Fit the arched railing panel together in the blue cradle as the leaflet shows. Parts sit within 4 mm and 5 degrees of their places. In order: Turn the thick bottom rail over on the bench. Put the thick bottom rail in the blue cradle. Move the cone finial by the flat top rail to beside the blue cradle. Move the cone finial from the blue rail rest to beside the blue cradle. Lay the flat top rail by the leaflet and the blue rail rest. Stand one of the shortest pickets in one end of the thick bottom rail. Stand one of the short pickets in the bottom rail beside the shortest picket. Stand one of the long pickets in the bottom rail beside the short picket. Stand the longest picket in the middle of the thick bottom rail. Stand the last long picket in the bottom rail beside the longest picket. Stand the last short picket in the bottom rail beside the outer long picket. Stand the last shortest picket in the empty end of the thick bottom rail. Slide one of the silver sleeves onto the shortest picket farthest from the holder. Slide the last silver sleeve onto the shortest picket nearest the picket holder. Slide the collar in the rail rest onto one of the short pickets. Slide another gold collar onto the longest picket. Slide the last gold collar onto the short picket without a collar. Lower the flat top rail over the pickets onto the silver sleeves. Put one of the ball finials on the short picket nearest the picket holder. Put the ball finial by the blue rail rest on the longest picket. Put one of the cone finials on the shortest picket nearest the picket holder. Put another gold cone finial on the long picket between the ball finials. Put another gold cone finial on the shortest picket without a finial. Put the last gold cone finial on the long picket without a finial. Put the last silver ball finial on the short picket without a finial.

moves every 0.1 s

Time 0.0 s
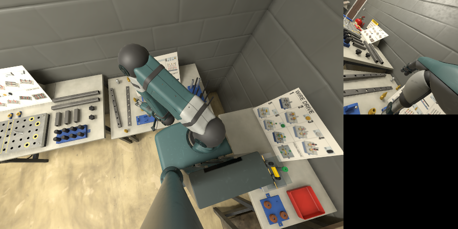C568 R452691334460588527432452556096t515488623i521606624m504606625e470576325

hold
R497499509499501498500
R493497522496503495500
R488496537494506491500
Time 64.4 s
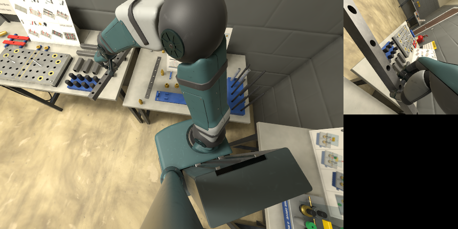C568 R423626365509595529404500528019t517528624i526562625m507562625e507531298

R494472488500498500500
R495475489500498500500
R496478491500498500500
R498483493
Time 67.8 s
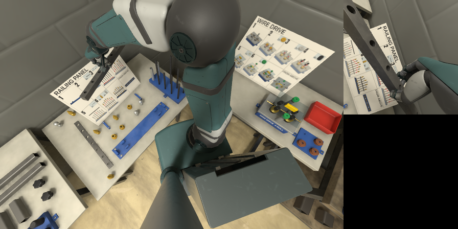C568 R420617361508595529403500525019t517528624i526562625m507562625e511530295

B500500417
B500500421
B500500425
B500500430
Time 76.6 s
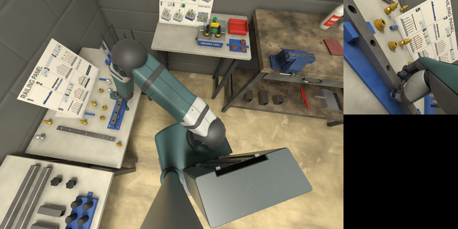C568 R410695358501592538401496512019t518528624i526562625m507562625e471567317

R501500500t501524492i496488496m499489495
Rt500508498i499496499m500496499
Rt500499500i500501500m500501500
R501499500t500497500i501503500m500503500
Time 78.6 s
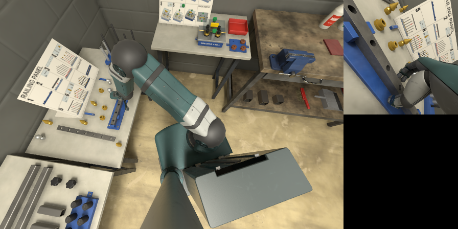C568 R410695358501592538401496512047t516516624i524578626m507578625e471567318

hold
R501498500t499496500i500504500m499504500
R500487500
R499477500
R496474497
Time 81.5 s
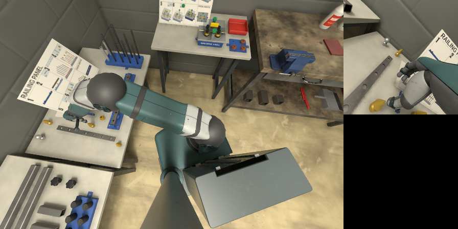C568 R362678310492600502402492520055t515512624i524582626m506582625e459570294

R524501492498500491500
R513511496499500494500
R505512499
hold
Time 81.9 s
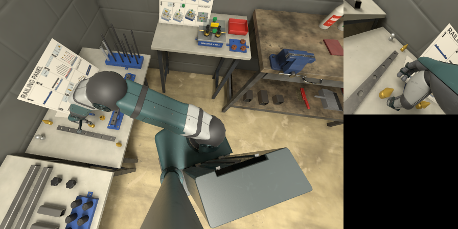C568 R368681308499600500402499520055t515512624i524582626m506582625e460568293

hold
hold
R500508500t500505500i500495500m500495500
R500516500
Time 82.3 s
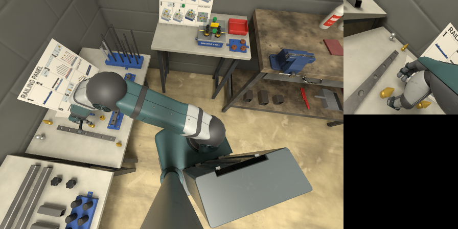C568 R368683308500600500402500520051t515514625i524579626m506579625e460569293

R501525500t500505500i500495500
R500528500500500500500t500504500i500494500m500495500
R500526500t500504500i500494500
R500519500t500504500i500494500m500495500
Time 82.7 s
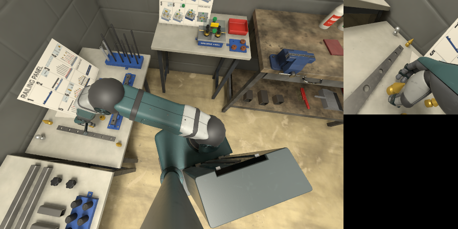C568 R368693308500600500402500520039t515519625i524572626m506574625e456576294

R501510500t500504500i500494500m500495500
R501504500t500504500i500494500
Rt500505500i500494500m500496500
Rt500505500i500494500m500496500
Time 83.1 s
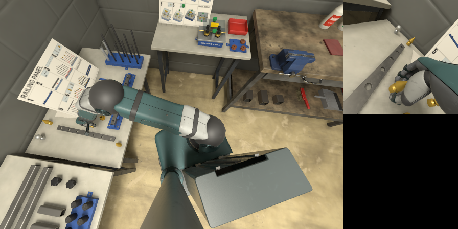C568 R368695308500600500402500520028t515524625i524565626m506568625e455578294

Rt500505500i500494500m500496500
Rt500505500i500494500m500496500
Rt500505500i499494500m501496500
Rt500505500i499494500m501496500
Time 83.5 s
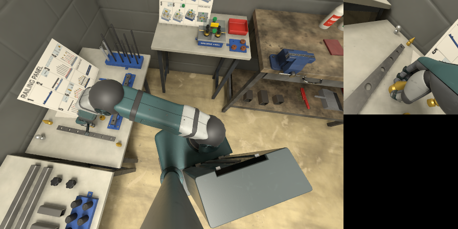C568 R368695308500600500402500520018t515529625i524559626m506564625e455578294

Rt500505499i500499499m500495500
Rt500500499m500495500
Rm500495500
Rt500504499i499496499m500499499
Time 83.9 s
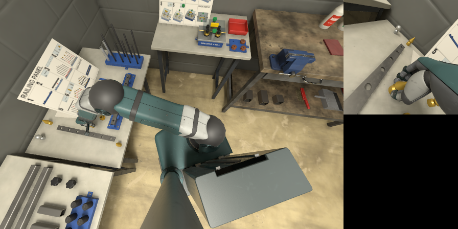C568 R368695308500600500402500520015t515529624i524558625m507559626e456578294

R500498500t500509498i499495499m500499498
R500490500m500500499
R502481502m500498499
R513479507500502500500t501508499i499495499m499497499
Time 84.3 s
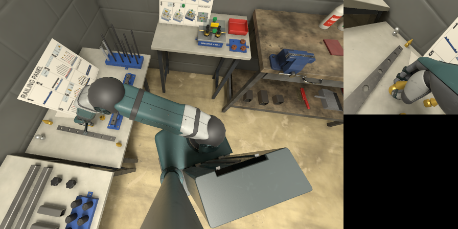C568 R368690309500600500402499520013t515531624i524557625m507561625e457575294

R527484513500504500500t502508498
R539486519500505501500t502509498i499494498m499496498
R546486524500506501500t502510497i498493497m500495498
R551487526500507501500
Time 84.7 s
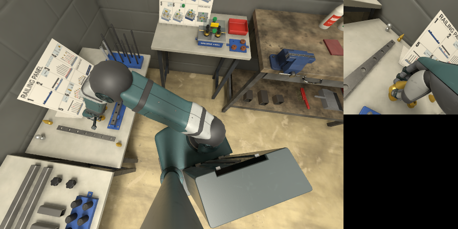C568 R384685317498600500404498528012t515532624i524557625m506560625e464564297

R552489527500508501500
R551491529501508501500i499494498
R550493531501508501500
R550499532502508500500
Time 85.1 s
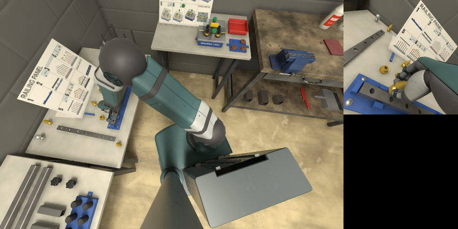C568 R405681328495600502408495539012t515532624i524557625m506560625e473554302

R549506533502509500500
R547513534502509500500
R544516533502508500500
R538516528503507500500
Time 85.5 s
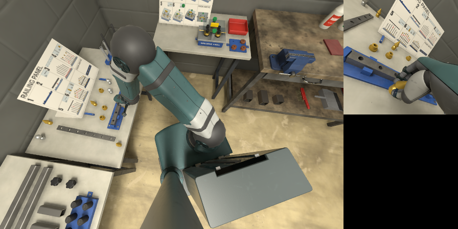C568 R423686341496600505413493549012t515532624i524557625m506560625e478553310

R529513522502505500500
R517508513501503499500
hold
hold
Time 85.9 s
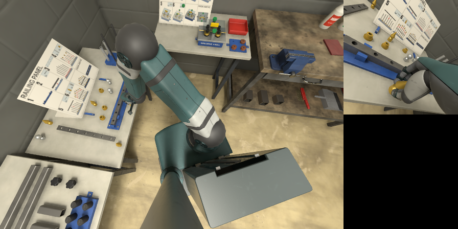C568 R429689345496600507415493552012t515532624i524557625m506560625e479555314

hold
hold
hold
R500506501499502501500
R499513501497504501500
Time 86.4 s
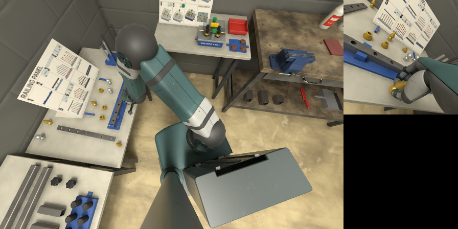C568 R428691346496600506416493554012t515532624i524557625m506560625e479555315

R499515501497504501500
R500510501
R501505500
hold
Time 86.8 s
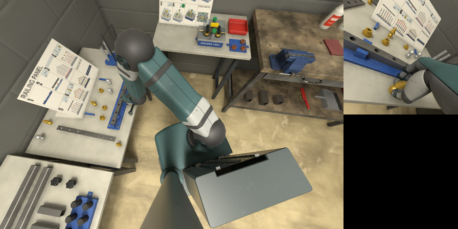C568 R428695346495600504417494556012t515532624i524557625m506560625e476559317

hold
hold
Rt500504499i499496499m500498499
Rt500501500i500499500m500499500
R500500500t500498500i500502500m500502500
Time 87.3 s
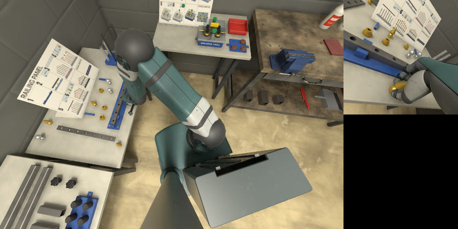C568 R428695346495600504417494556013t515531624i524557625m506560625e476559317

Rt500496500i500504500m500505500
Rt500490500i500514500m500511500
Rt500485500i500519499m500515500
Rt500490500m500511500
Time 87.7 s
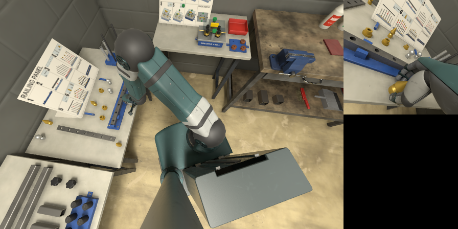C568 R428695346495600504417494556039t515519624i524573625m506573625e476559317

Ri500507500
hold
hold
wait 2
R501487500t500495500i500505500m500506500
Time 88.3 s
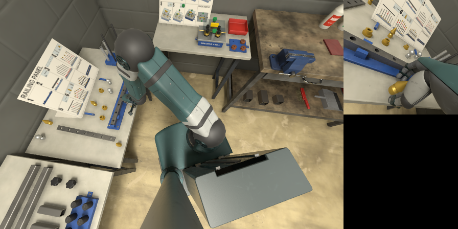C568 R428695346495600504417494556045t515517624i524577625m506576625e476559317

R501474499
R501466499
R498469498
R485474499499498499500
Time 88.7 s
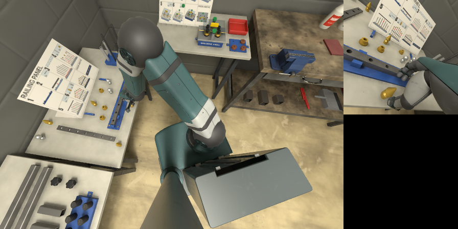C568 R428682345495600504417494556055t515512624i524581625m506582625e483550312

R471478498498497499500
R458480498498496499500
R450482498498495499500
R445488499499495499500
